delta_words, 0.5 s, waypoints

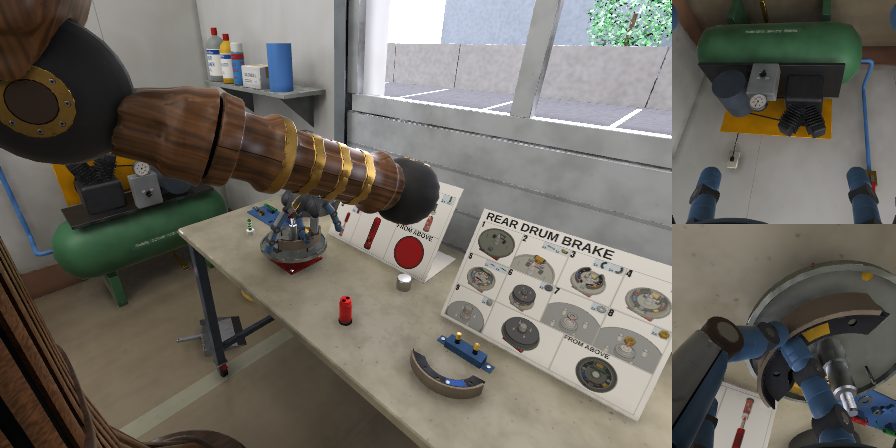R -90 528 913, -3 100 6, -53 -7 85, 0, tips 0 -8 178, 116 0 177, 0 10 179, -116 0 177. L -841 275 1269, -20 87 46, -17 43 -89, 195, tips 0 110 179, 110 0 179, 0 -110 179, -110 0 179. Base. Camera 653, 0 47 88, 100 0 0

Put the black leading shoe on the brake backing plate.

R down 9 tipaway 1 tipleft 1t500531475i501500499m500450452r500500500 L right 0t500500500i500500500m500500500 B500500500
